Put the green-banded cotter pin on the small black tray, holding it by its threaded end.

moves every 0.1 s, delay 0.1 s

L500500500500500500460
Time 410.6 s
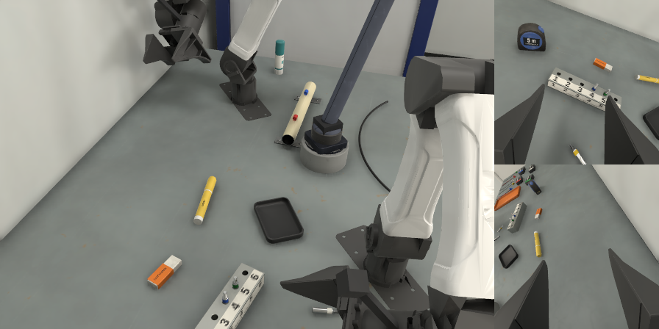C539 R454612477472541413412525540075 L508622325415542533526479594075

L499500503497504500460
L498501507492510499460
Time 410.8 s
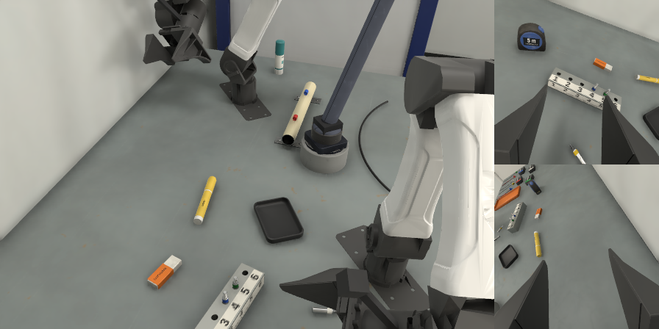C539 R454612477472541413412525540075 L508622325415542533526479594047

L498501510486516498479
L498503512482520498500
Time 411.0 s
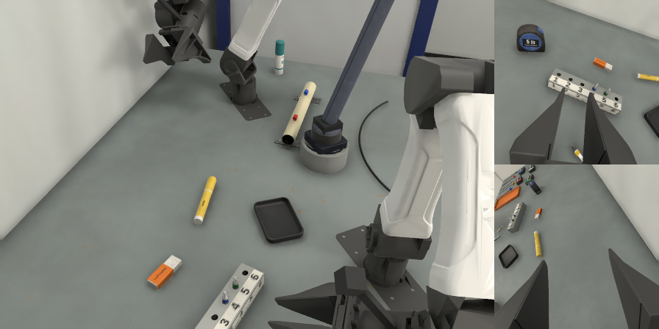C539 R454612477472541413412525540075 L507621325417543535531484594026

L499504512480521498500
L500505512479522498500
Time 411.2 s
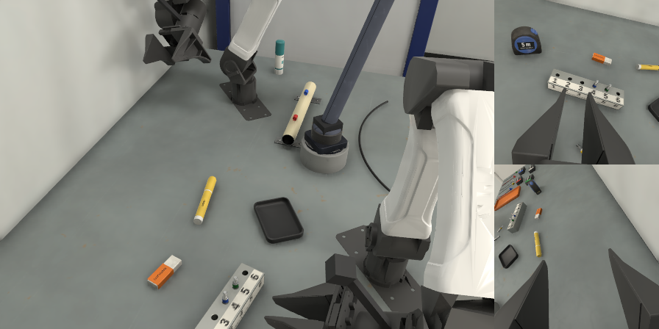C539 R454612477472541413412525540075 L506621327421547539540492591026

L501505512479522498500
L501505512479522499500
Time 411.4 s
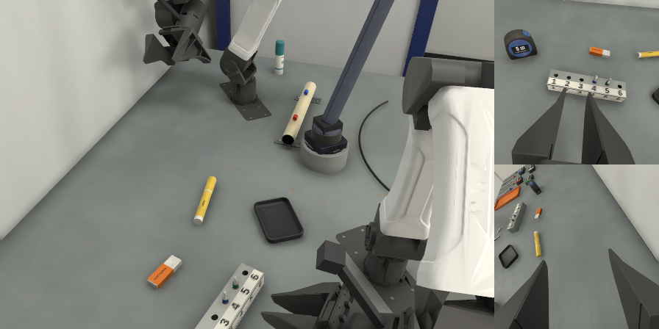C539 R454612477472541413412525540075 L506621328425551541549501587026

L501505511479521499500
L501505511479521500500
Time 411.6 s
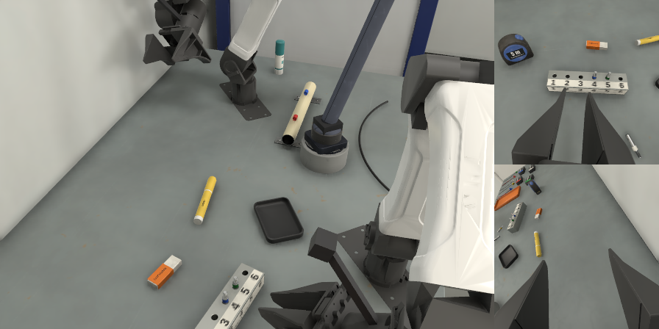C539 R454612477472541413412525540075 L506622329429555544557509582026

L501505510478522500500
L501505508477522501500
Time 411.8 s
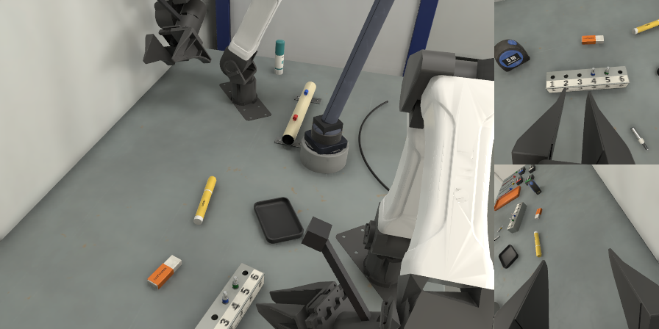C539 R454612477472541413412525540075 L505622331433559545565517574026

L500506506477522501500
L500507504476522502500
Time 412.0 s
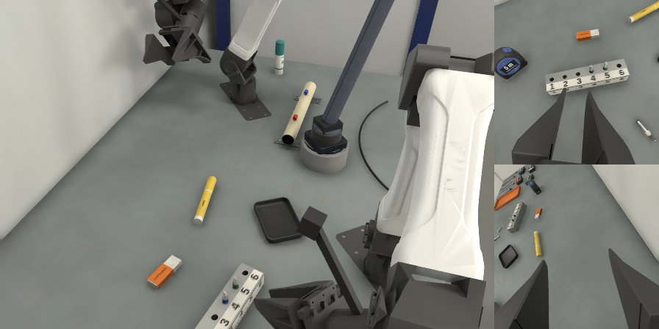C539 R454612477472541413412525540075 L505622332437563545572524565026

L499508502475521503500
L499508500475521503500
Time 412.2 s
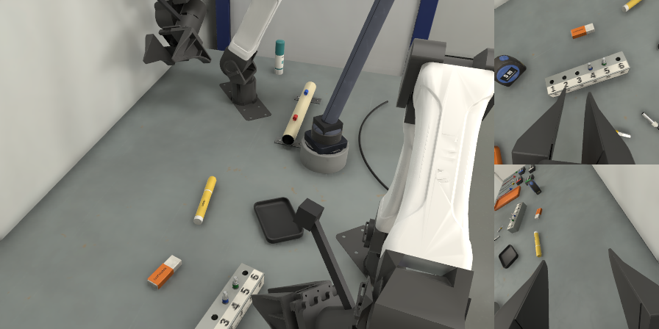C539 R454612477472541413412525540075 L504623333441567545577531555026

L499508500475521504500
L499508500475522503500
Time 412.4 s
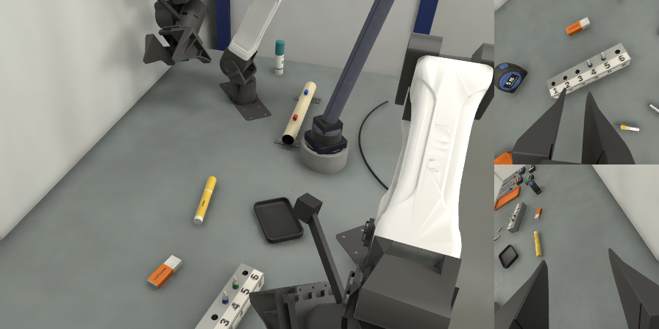C539 R454612477472541413412525540075 L504623333444571543581538544026

L499507502475522503500
L499507503476523503500
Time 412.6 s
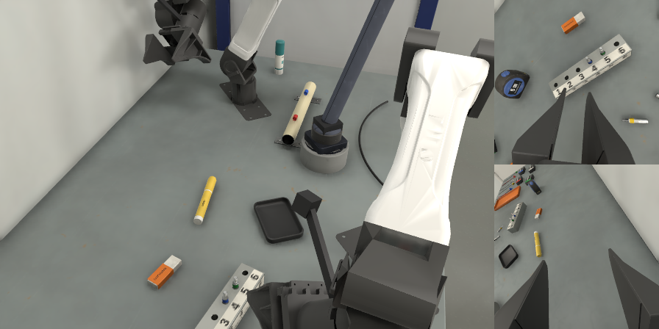C539 R454612477472541413412525540075 L503624334447574541585543531026

L499506502477523503500
L500506502477523503500
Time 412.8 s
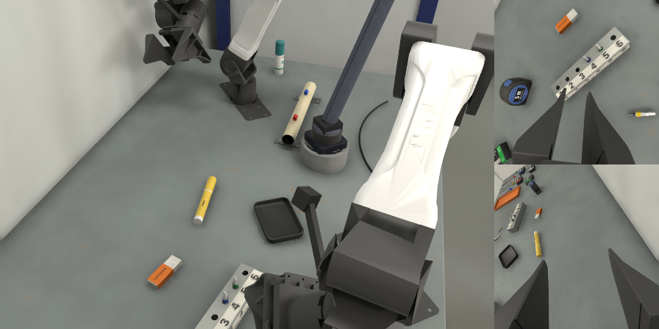C539 R454612477472541413412525540075 L503625335450577539586547517026

L500506501478522503500
L501507502478522503500
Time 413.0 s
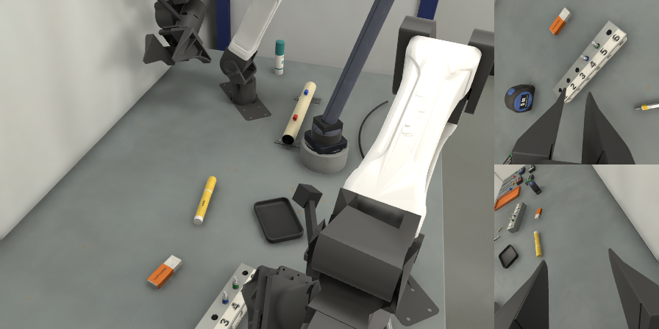C539 R454612477472541413412525540075 L503625336452580537587550504026

L501507503478522503500
L502508503479522503500
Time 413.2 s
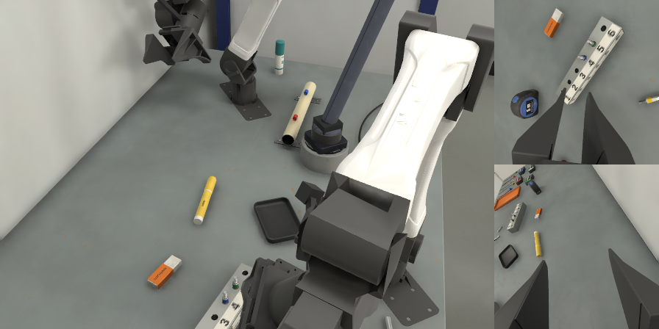C539 R454612477472541413412525540075 L502626337455582534585551490026

L502508504479522503500
L501508504479522503500
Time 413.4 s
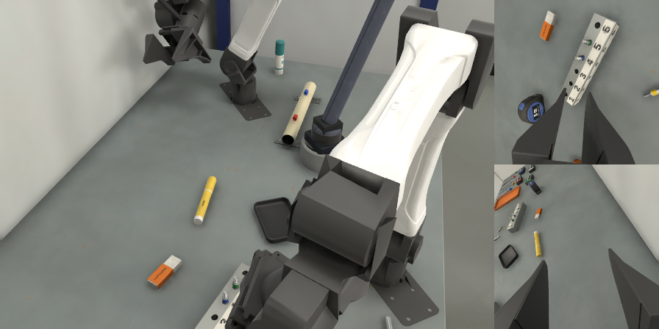C539 R454612477472541413412525540075 L502626339457585531583551477026

L501508503479522503500
L500507502479522504500
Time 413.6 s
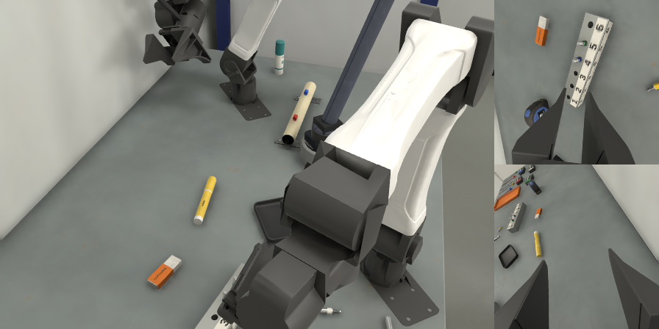C539 R454612477472541413412525540075 L503627340458586528579550464026

L500507501479522504500
L500506501478522504500
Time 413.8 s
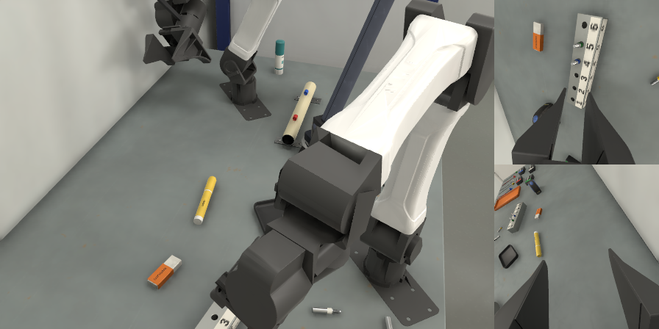C539 R454612477472541413412525540075 L503628341459588525574548452026

L500506501478522505500
L500506501478522505500
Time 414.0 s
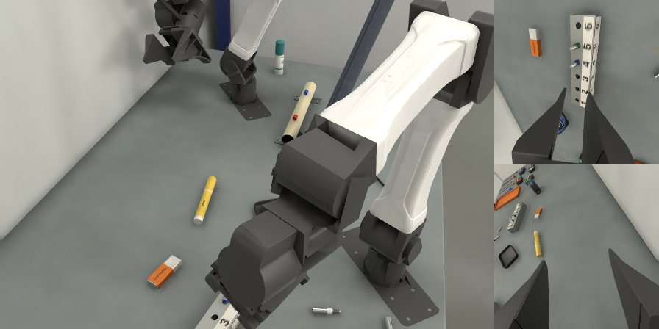C539 R454612477472541413412525540075 L503628343460589521567544440026

L500506502479522505500
L499506502478522505500
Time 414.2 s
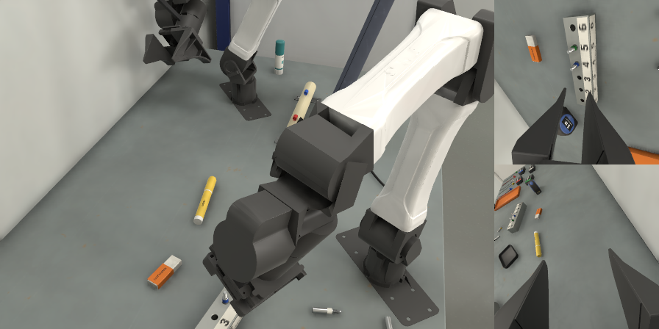C539 R454612477472541413412525540075 L503629344460590517559540430026

L499506502478521505500
L498506501478521505500
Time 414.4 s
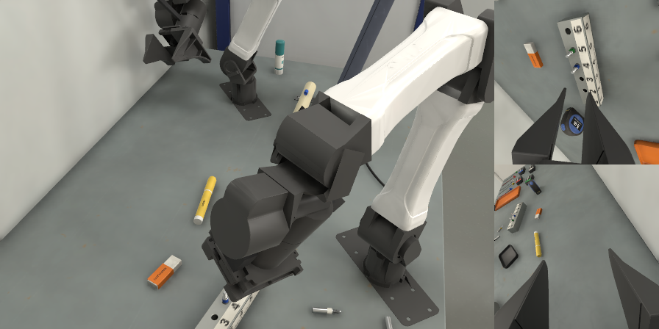C539 R454612477472541413412525540075 L503630346459590513550534420026

L498505501478521505500
L498505501478521505500
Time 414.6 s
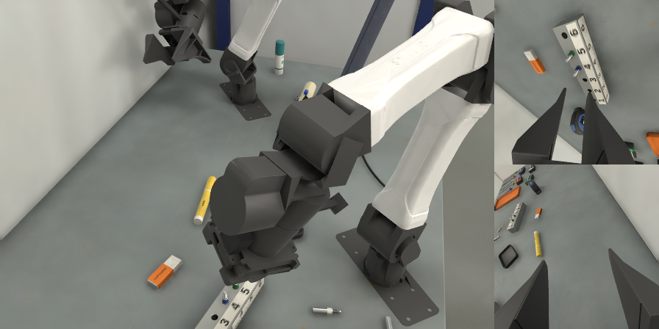C539 R454612477472541413412525540075 L503631347458590510541528413026

L498505501478521506500
L498506502478520506500
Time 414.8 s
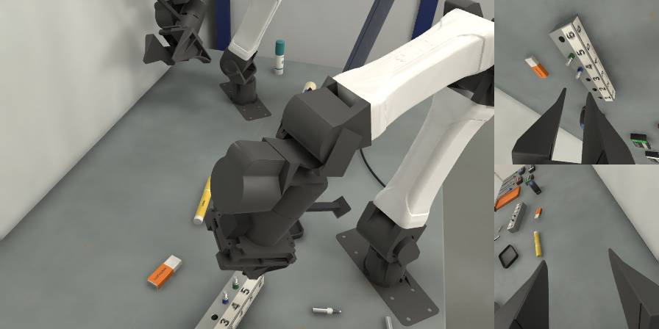C539 R454612477472541413412525540075 L503631349457590506531521407026

L498505502478520506500
L497504502478520506500
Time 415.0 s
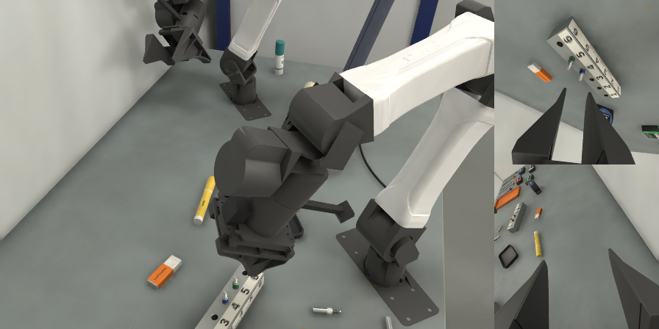C539 R454612477472541413412525540075 L504633350455589502520513403026

L496502500481516506500
hold
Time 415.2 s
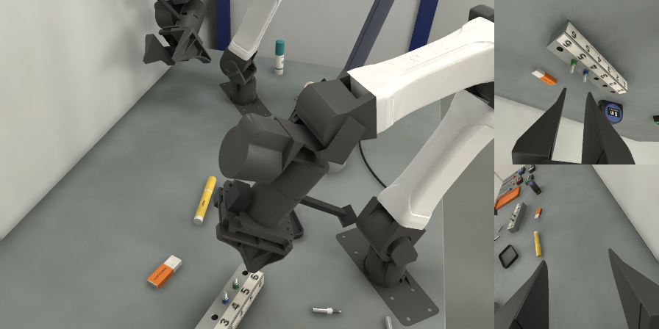C539 R454612477472541413412525540075 L504633352453588499510505401026

L495500494
hold
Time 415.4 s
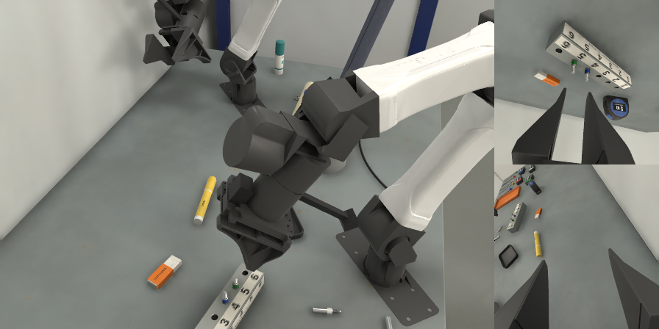C539 R454612477472541413412525540075 L504633352451587497507500400026

hold
L492509499499500499500
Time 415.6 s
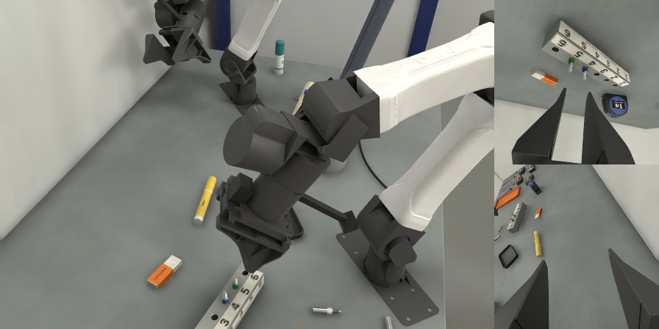C539 R454612477472541413412525540075 L503633351451587495507499400026

L486525505503499495500
L482534507504498494500
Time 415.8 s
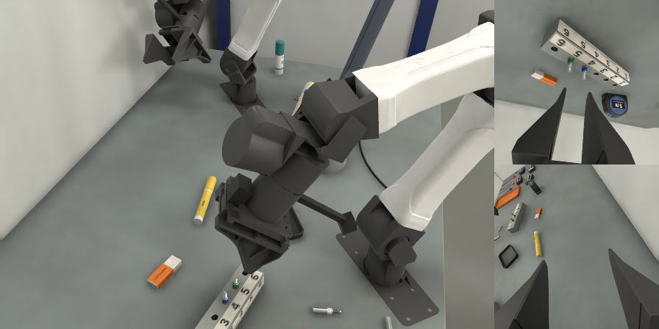C539 R454612477472541413412525540075 L502636352453588496506499400026

L481532505504497497500
L482522501
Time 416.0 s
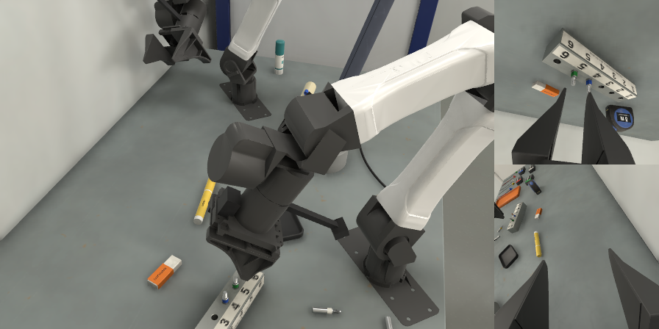C539 R454612477472541413412525540075 L501642353458591499506502400026

L485513498
L488507498
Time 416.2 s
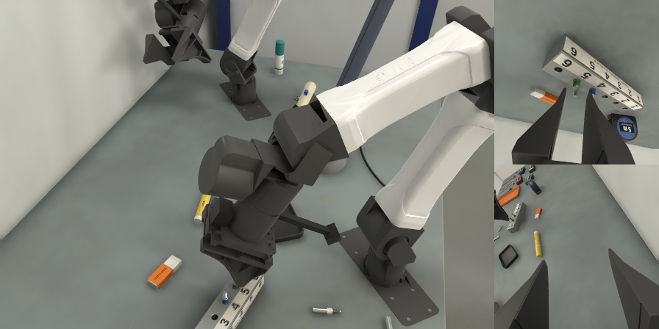C539 R454612477472541413412525540075 L499645353458591499507503400026

hold
hold
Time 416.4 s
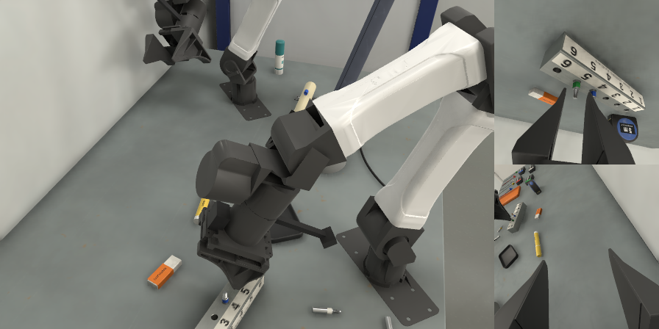C539 R454612477472541413412525540075 L498645353457590499507503400026

hold
L497500499500499501474
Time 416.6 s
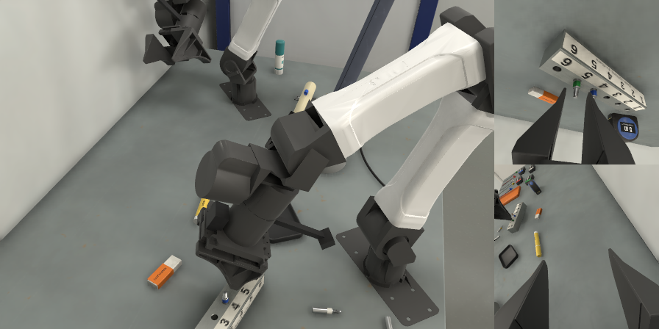C539 R454612477472541413412525540075 L498645353456590499507502400026

L499500500
L500500500500500500500
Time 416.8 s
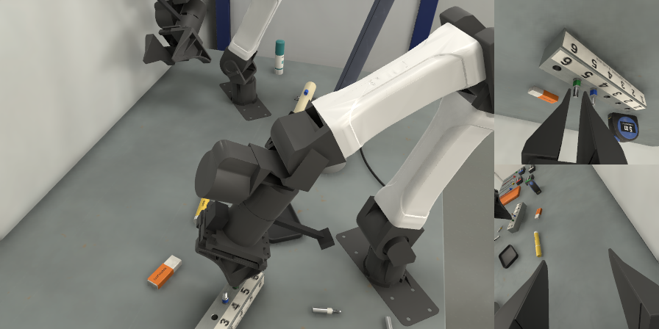C539 R454612477472541413412525540075 L498645353456590499508503400005

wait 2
L502492500500500499500
L504484501500500498500
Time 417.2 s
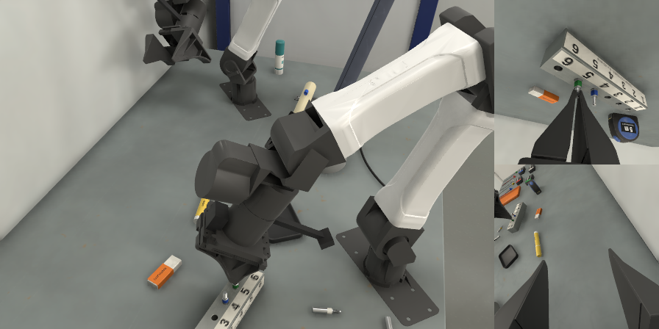C539 R454612477472541413412525540075 L498645353456590499508503400005

L505476504500499498500
L507472508500498498500
